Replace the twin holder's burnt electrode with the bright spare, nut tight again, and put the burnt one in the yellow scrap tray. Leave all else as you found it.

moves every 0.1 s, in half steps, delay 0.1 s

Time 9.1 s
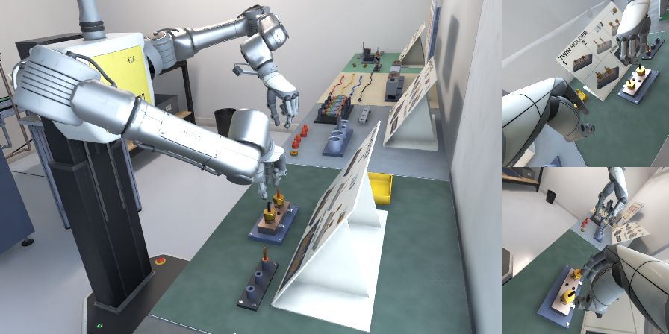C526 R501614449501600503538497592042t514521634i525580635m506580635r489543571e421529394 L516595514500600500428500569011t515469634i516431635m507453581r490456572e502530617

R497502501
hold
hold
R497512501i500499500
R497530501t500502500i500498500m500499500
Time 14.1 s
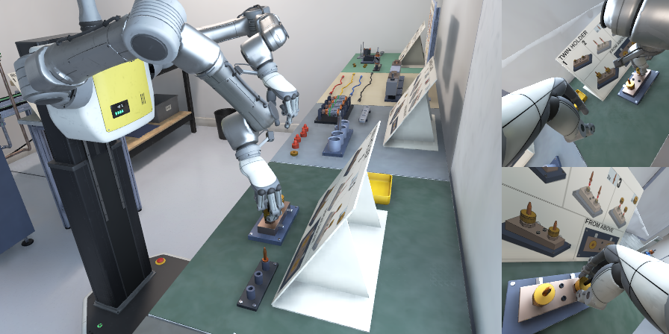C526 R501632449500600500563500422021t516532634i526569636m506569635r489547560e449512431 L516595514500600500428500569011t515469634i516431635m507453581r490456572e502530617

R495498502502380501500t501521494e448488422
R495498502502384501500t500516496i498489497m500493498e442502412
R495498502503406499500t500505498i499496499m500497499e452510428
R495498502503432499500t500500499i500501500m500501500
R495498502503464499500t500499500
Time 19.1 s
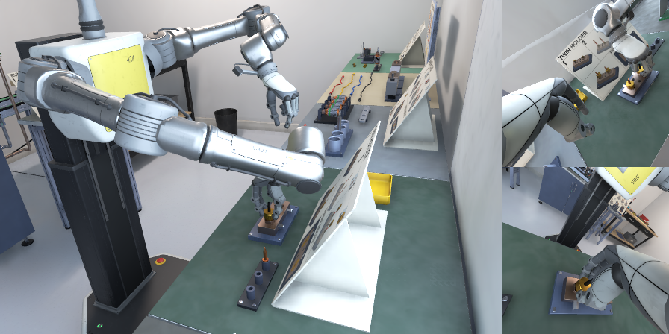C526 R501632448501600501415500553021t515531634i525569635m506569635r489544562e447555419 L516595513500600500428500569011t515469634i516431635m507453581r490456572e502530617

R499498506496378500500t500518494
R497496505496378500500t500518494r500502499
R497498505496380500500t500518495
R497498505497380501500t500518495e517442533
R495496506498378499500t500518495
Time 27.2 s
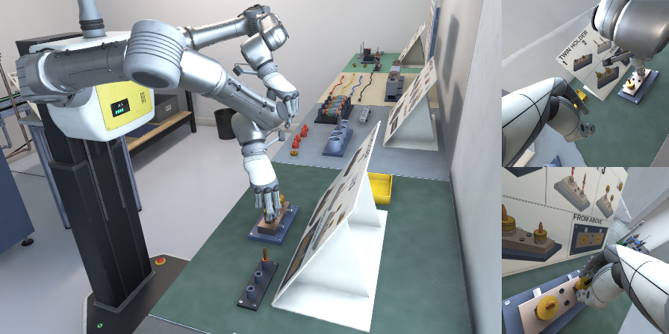C526 R501631449499600500541500409021t516533634i526570635m506570635r488547560e448524423 L516595514500600500428500569011t515469634i516431635m507453581r490456572e502530617

R495496497501378498500t500519494e448460444
R495498497503380499500t500519494
R495496497503382499500t500515496i499492498m500493498e447468450
R495496497501402498500t500506498i499497499m500497499
R496496498501430498500t500499500i500501500m499500500
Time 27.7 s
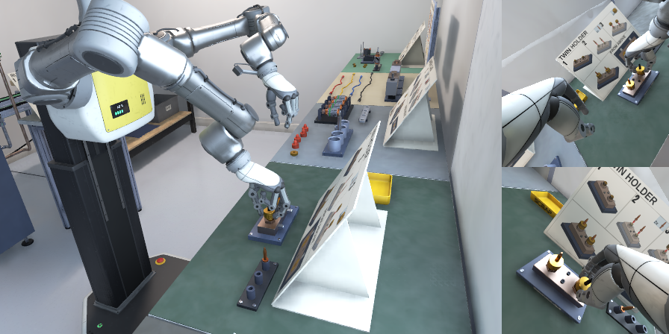C526 R500631449500600499600500491022t516532634i526570635m507571635r488547560e436514411 L516595514500600500428500569011t515469634i516431635m507453581r490456572e502530617

R496498500503462499500m500501500
Ri500501500
R496498500t500500499i500501500m500501500
Rt500498500i500502500m500503500
Rt499494500i500506500m500506500r500499503
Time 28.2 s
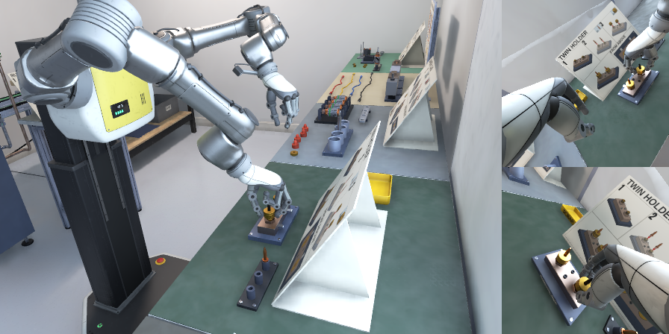C526 R500631449500600500600500507026t515530633i526572635m506573635r488547560e435513411 L516595514500600500428500569011t515469634i516431635m507453581r490456572e502530617

R497498501500508500500r500499505
R497498501500528500500r500499506
R497500501500556500500i500501500r500499506e515526506
R497500501500586500500r501499505
R498498504500606500500r501498504e548532543
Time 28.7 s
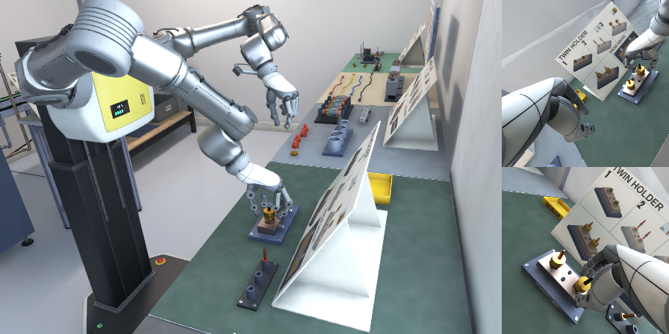C526 R500631448500600500595500469037t514524634i526578635m507578635r489545568e437517411 L516595514500600500428500569011t515469634i516431635m507453581r490456572e502530617

R498498504500614500500
R498498504497616501500r500499502
R498500504497614501500
R498500504497614501500
R499500502499614502500
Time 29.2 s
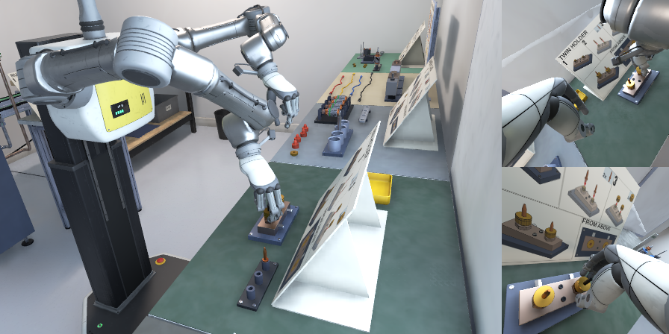C526 R501631449501600500519500402037t514524634i526578635m507578635r489543571e450527425 L516595514500600500428500569011t515469634i516431635m507453581r490456572e502530617

R500500500499614502500
R500500500500614500500
R500500500500616500500
R498500499500614500500
R498500499500614500500
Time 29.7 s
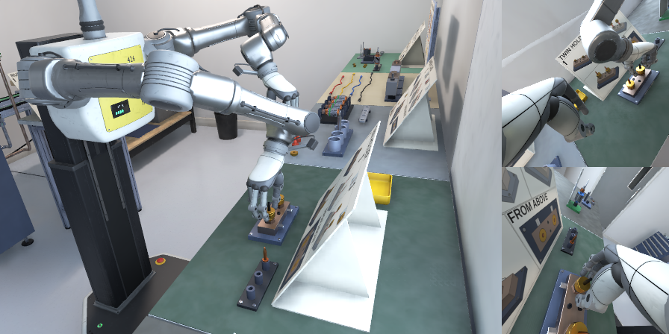C526 R501631449500600500424500435037t514524634i526578635m507578635r489544572e454543431 L516595514500600500428500569011t515469634i516431635m507453581r490456572e502530617

R499500497500614500500
R497502496501614498500
R497502496501614498500
R497500496503614499500e469534455
R497500496503614499500
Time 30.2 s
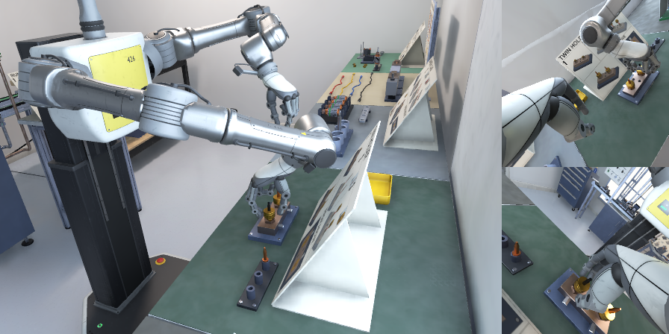C526 R501631449500600499406500534037t514524634i526578635m507578635r489544572e450555424 L516595514500600500428500569011t515469634i516431635m507453581r490456572e502530617

R496498495501616498500
R496498495501616498500
R497498496503616499500
R496498498504614497500
R496498498502606496500t500501500i500498500m500497500
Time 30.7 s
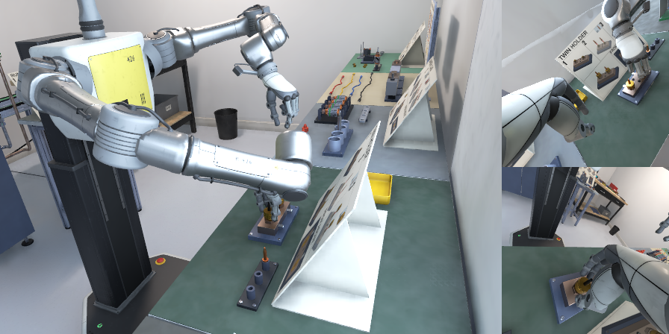C526 R501631449499600499484501599037t514524634i526578635m507578635r489544572e431557401 L516595514500600500428500569011t515469634i516431635m507453581r490456572e502530618

R496496498504584497500t501505500i500495500m500494500
R497496501504558497500t501508501i500491501m500491500
R497498501502528496500t501508501i500496501m500495500
R497498501501508498500t500503500i500495500m500495500
R498500499t500503499i499497499m500497499
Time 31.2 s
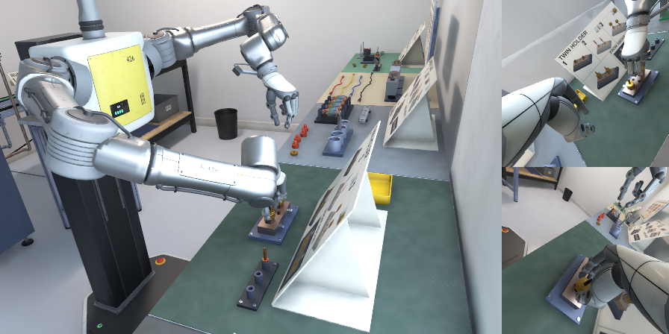C526 R501631448500600500529500596025t515530635i526571636m507572636r489544572e421554393 L516595514500600500428500569011t515469634i516431635m507453581r490456572e502530617

Rt501514495i498491497m500492496r500500498
R498498499501492498500t502525491i498487495m499487494r500500497
R498498499500470500500t503529489i498485495m499485494r500500497
R500498500500442500500t503528490r500500497
R501498503498412499500t502527490m500485494r500500497
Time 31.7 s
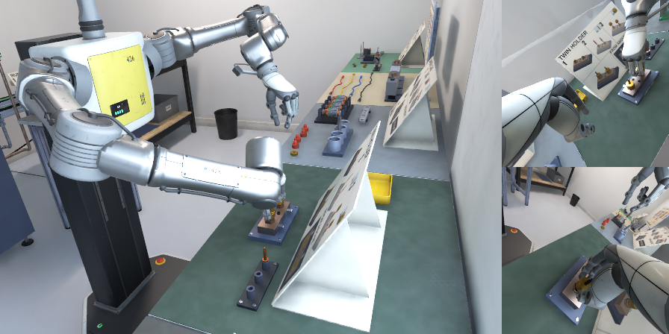C526 R501631448500600500507500600021t516533633i526569635m506570635r489544568e426557397 L516595513500600500428500569011t515469634i516431635m507453581r490456572e502530617

R501498503498394499500t502526490r500500497
R501498503499388502500t502527490r500500497
R500498504497384501500t502527490r500501497
R498498504497384501500t502527490i497485495r500501497
R498498504497384501500t502527490r500501497
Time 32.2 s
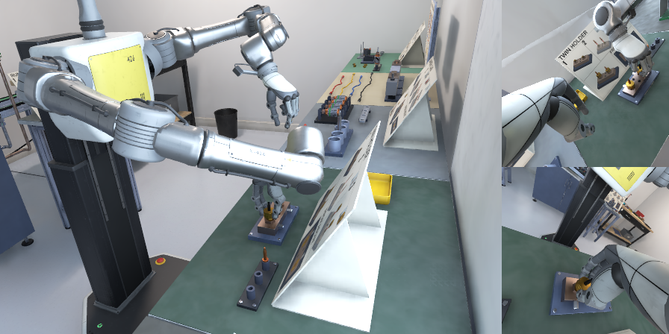C526 R501631448501600501418500558020t516532634i526569635m506569635r489544563e446557418 L516595514500600500428500569011t515469634i516431635m507453581r490456572e502530617

R497498505497386501500t502527490
R497498505496386498500t502527490r500501498
R495496504496384498500t502527490m500487495e531456545
R495496504497384501500t501527490r500502499
R496498503497384501500t501527490
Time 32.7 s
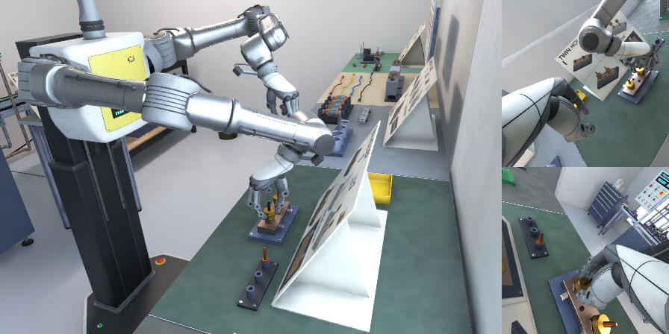C526 R501631449500600501409501458020t516532634i526569635m506569635r489546560e454546430 L516595514500600500428500569011t515469634i516431635m507453581r490456572e502530617

R496498503498384499500t501527490
R495496502498386499500t501527490
R495498502500386500500t501527490e491440491
R495498502500384500500t501527490
R495496502500384500500t501527490
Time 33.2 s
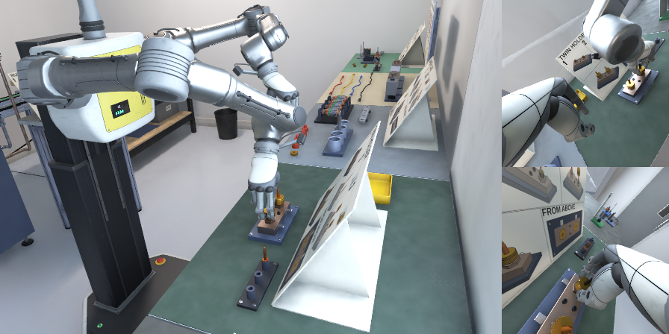C526 R501631449500600500493500400020t516532634i526569635m506569635r489547560e452530427 L516595514500600500428500569011t515469634i516431635m507453581r490456572e502530617

R496498500500386500500t501527490
R496498500500386500500t501527490
R494496499500384500500t500527490
R494498499501384498500t500527490e448466444
R494498499503386499500t500527490
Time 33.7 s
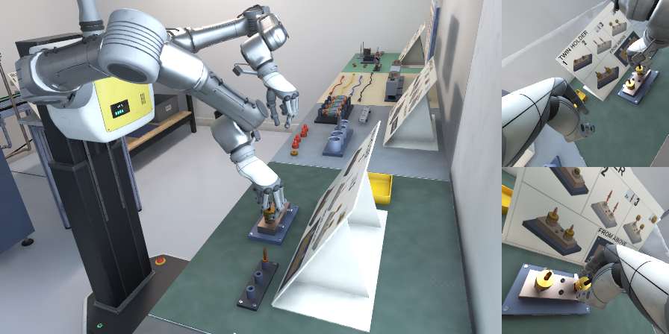C526 R501631449500600499583500445020t516532634i526569635m506569635r489547560e441519415 L516595514500600500428500569011t515469634i516431635m507453581r490456572e502530617

R494496499503394499500t500527490
R496498498501416498500t500527490
R496496498501444498500t500527490
R496492500503472499500t500527490
R496490500t500527490
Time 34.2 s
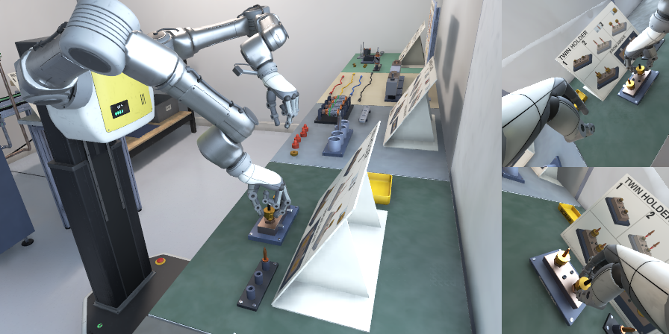C526 R500630449500600499600500507020t516532634i526569635m506569635r489547560e434513409 L516595514500600500428500569011t515469634i516431635m507453581r490456572e502530617

R497488501t500527490m501487494
R497490501500500500500t499527490
Rt499527490m500487494
R497496501t499527490
Rt499527490
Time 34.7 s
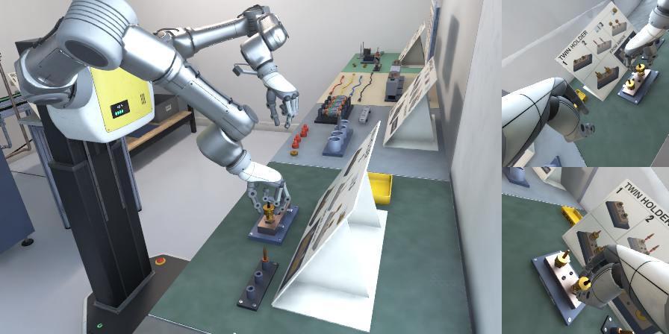C526 R500629449500600500600500508020t516532634i526569635m506569635r489547560e433512410 L516595514500600500428500569011t515469634i516431635m507453581r490456572e502530617

Rt499527490
R496494500t499527490 L496500495
R497482501t499527490 L494502481500498500500
R498470499t499527490 L489508461
R498462499t499527490 L483514437500498500500
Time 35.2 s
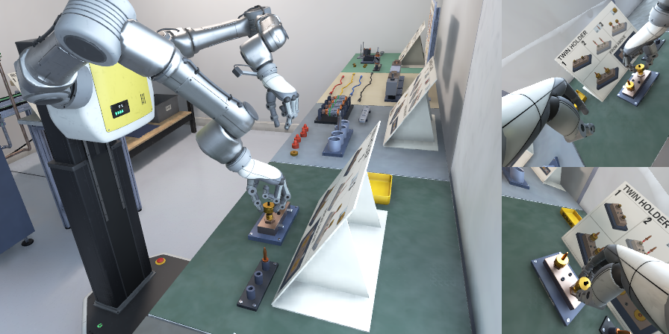C526 R500625449500600500600500508020t516532634i526569635m506569635r489547560e433508411 L515596510500600500427500569011t515469634i516431635m507453581r490456572e504531613

R498456499t499527490e499452529 L478520417500496500500
R497448496t499527490e496446529 L473524399
R489446486500504500500t499527490e478458504 L472528389499496497500
R472454459500510500500t498527490e449484460 L471530386499496497500
R453468429502518501500t498527490e421512426 L471530386498496499500
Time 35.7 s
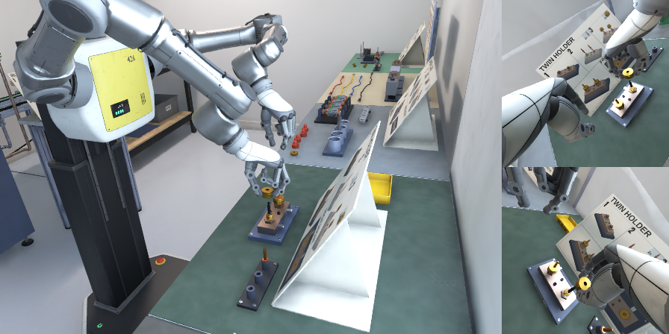C526 R499613445500600500600500504020t516532634i526569635m506569635r489547560e425498410 L509603483499600501425499566011t515469634i516431635m507453581r490456572e511538583

R440486406502522501500t498527490i498486496e412520421 L469526385498496499500
R432498395500526500500t498527490e406530425 L472528389499494497500
R433500394499526502500t498527490e407528436 L474528397
R434502396499526502500t498527490e403530443 L478530412498496499500
R436500397500526500500t498527490i497486495e407528454 L485532438
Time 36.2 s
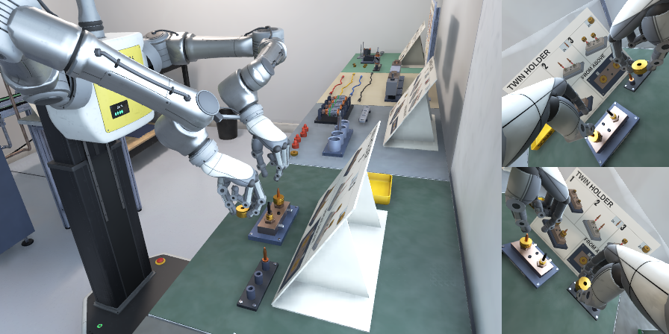C526 R482612417500600500598500481020t516532634i526569635m506569635r489547560e398505390 L502611454499600501422499563011t515469634i516431635m507453581r490456572e508545553

R434500396500528500500t498527490e405526462 L491536461
R434500396499528502500t498527490e408528469 L496534482
R437500400499526502500t498527490 L497526496
R444500408499522502500t498527490 L499512502
R453500426498518499500t498527490e442520490
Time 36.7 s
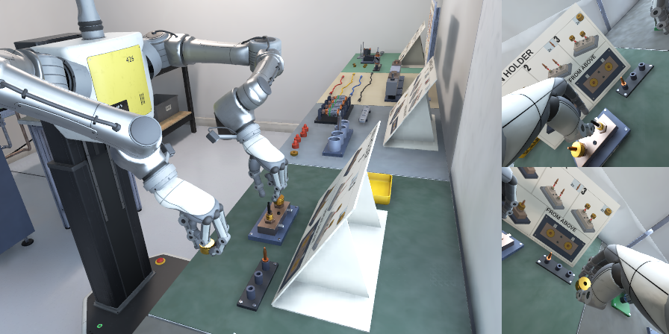C526 R465612389500600501591500458020t516532634i526569635m506569635r489547560e374511382 L501619448500600500422500563011t515469634i516431635m507453581r490456572e506550547

R467498450498514499500t498527490e461520493
R481498472499508502500t498527490e482512495
R492496489499504502500t497527490
Rt497527490
Rt497527490
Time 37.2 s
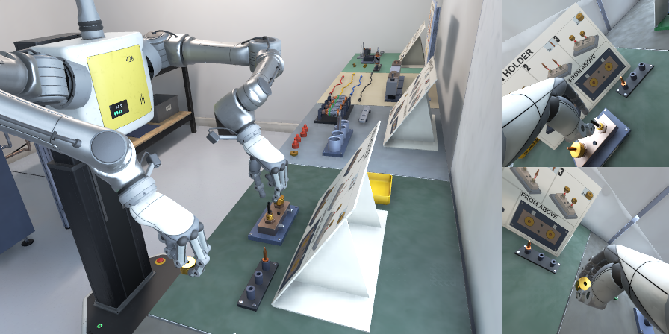C526 R461612381500600500588500452020t516532634i526569635m506569635r489547560e367513381 L501619449500600500422500563011t515469634i516431635m507453581r490456572e506550548

Rt497527490
Rt497527490
Rt497527490
R500498504t497527490
R502496505t497527490
Rt497527490
Rt497527490
